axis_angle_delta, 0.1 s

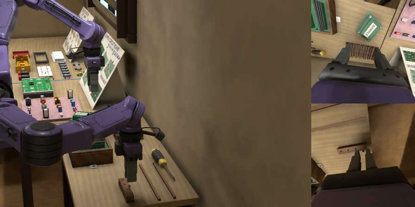R 451 -310 857, 0 0 -100, -1 -100 0, 18. L 436 225 975, 0 0 -100, 2 100 0, 68. Base. Camera 120 -1618 1591, 28 90 -35, 96 -29 2

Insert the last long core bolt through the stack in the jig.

right position: 0.0 0.0 -0.5; rotation: 0.13 -0.20 -0.97 0.1
left position: 0.0 0.0 0.0
base: 0.0 0.0 0.0
